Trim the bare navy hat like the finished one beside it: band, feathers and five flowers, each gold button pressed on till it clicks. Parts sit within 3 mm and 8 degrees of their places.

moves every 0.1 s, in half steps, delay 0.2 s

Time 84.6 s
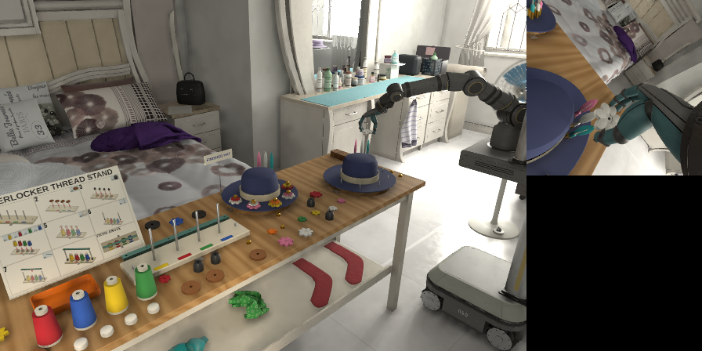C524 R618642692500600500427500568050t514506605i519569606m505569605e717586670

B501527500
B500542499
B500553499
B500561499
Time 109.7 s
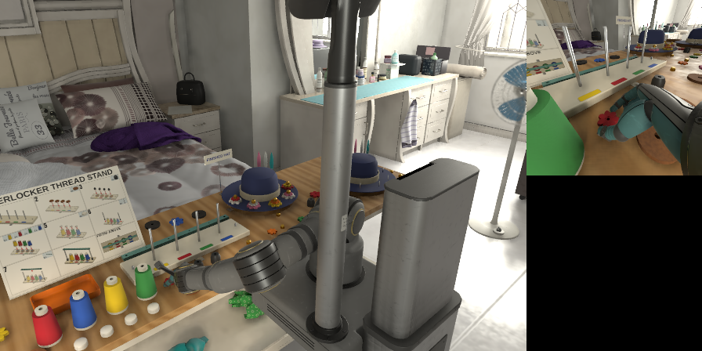C524 R425695496434570527538500592020t513515605i513561606m505537557e495622412

hold
hold
hold
Rt500503499i500496499
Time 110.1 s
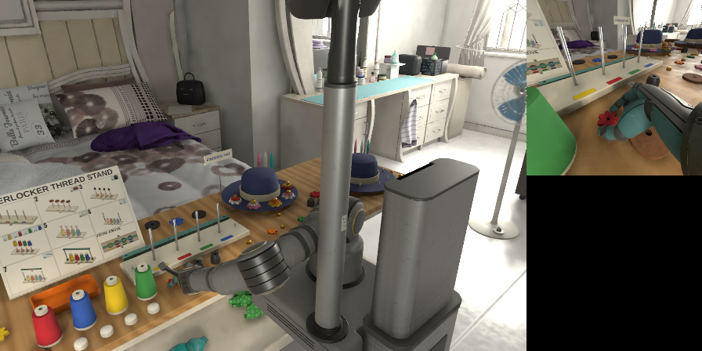C524 R427695495434570528538500592022t513514605i513561606m505537557e496622411

Rt500501500i500499500
Rt500499500i500501500
Rt500499500i500502500
Rt500498500i500502500
Rt500497500i500503500
Rt500494500i500507500m500500501
Rt500493500i500508500m500500503
Rm500500504
Rt499497500m500500504
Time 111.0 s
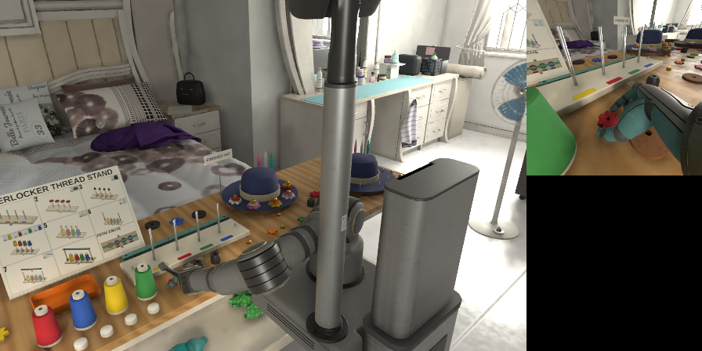C524 R427695495434570528538500592028t513510605i513566606m505537557e496622411

hold
Rm500500502
hold
hold
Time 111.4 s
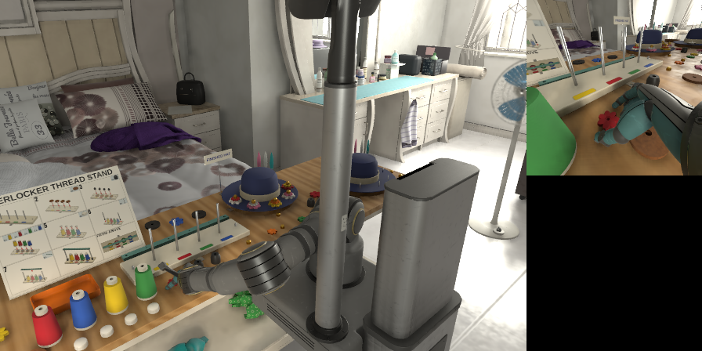C524 R427695495434570528538500592034t513506605i513571606m505537562e496622411

R499480502
R499462504499500498500
R497458503495500488500t500501500
R497466503490500476500t500502500
R494476505486500464500
R494482505481500459500
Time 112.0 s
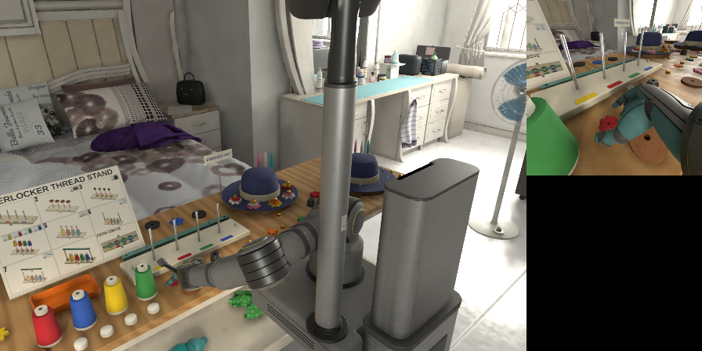C524 R427691495436572527538500592034t513507605i513571606m505537562e495615412

R494482505480500454500
R494482505480500454500
R494482505480500454500
R493482504480500454500
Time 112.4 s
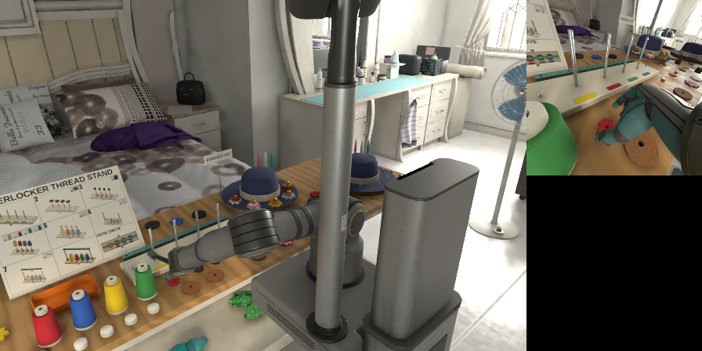C524 R426689495453586520538500592033t513508605i513571606m505537562e489602423

R493482504480500454500
R494482505480500454500
R494484505482500457500
R496486505482500461500
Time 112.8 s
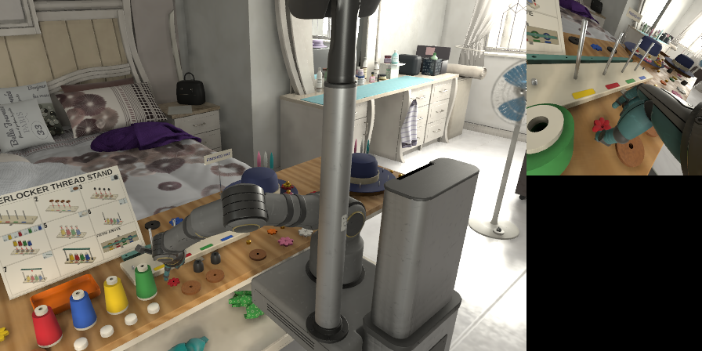C524 R426686495476596511538499592033t513508605i513571606m505537562e485598433

R497488503486500469500
R499492504488500478500
R499494502
R501496502496500493500
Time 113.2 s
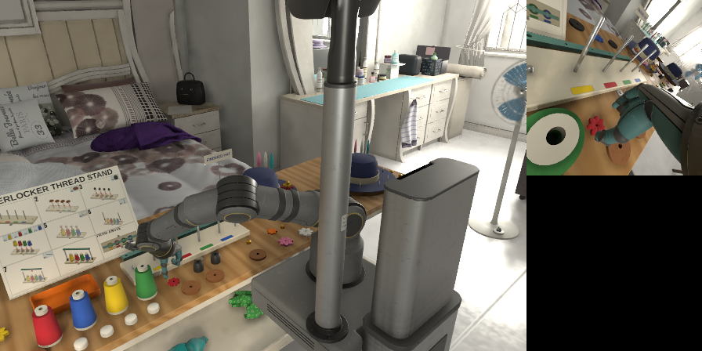C524 R426684495496600502538499592033t513508605i513571606m505537562e482599441

hold
hold
hold
hold
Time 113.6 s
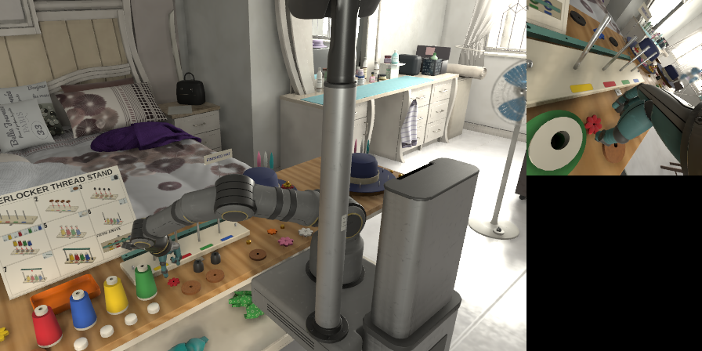C524 R426684495500600500538500592033t513508605i513571606m505537562e481599442

R500496500
R500490500
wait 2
R501496502
hold
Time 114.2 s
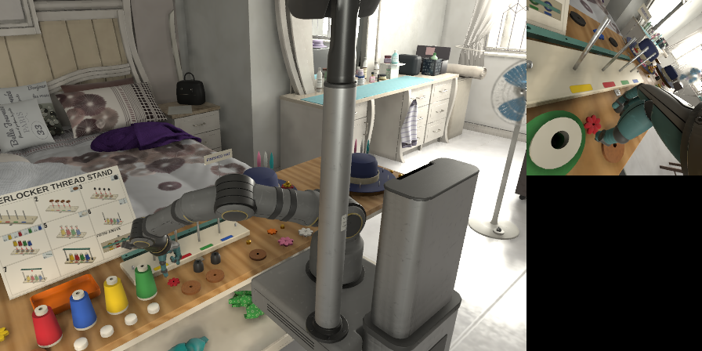C524 R426683495500600500538500592033t513508605i513571606m505537562e482598442

hold
Rt500499500i500501500m500500501
Rt500496500i501506500m500501509
Rt500489500i504512500m499512529
Rt500484499i505515499m499531539
Rt500485498i505511499m500549532
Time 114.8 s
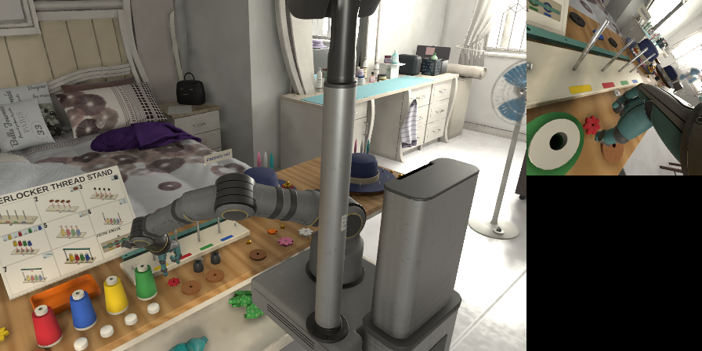C524 R426683495500600500538500592037t513506605i513574606m505537568e482598442

Ri504507498m501542515
Rm501526502
Rm501510499
hold
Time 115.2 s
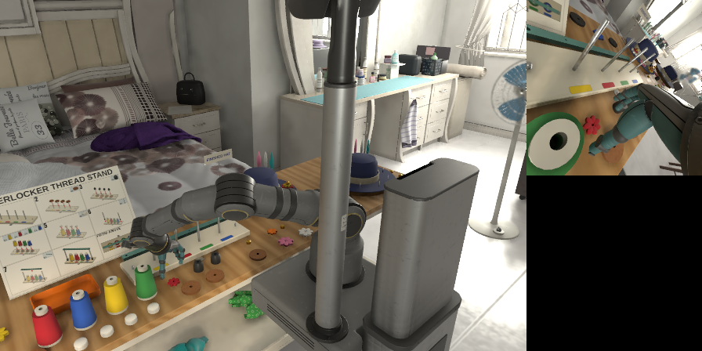C524 R426683495500600500538500592080t513490603i519587605m505586606e482598442

hold
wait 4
R501480502
R502458501t500508501i500499500m500497500
R500436500500492500500t500514501i500493500m500491500
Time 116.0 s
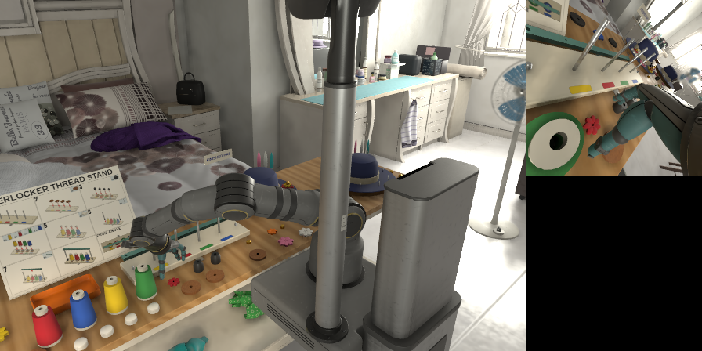C524 R426683495500600500538500592080t513489603i520586605m505589605e482598442

R502430501500482500500t500516501i500491500m500488500
R500448500500468500500t500512500m500488500
R500474500500458500500i501492499m500489500
R500498500500454500500t500505500i500501500m500498500
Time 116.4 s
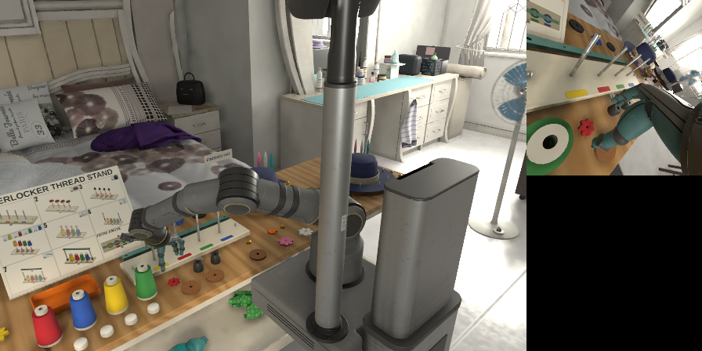C524 R426674495500600500534500594062t513503604i519577606m505580605e485591441

R500510500500452500500t500509500i500498500m500497500
R500514500500452500500t500500501i500497500m500498500
R501518498500452500500t500502500i500498500
R501532498500456500500t500496500i500497500
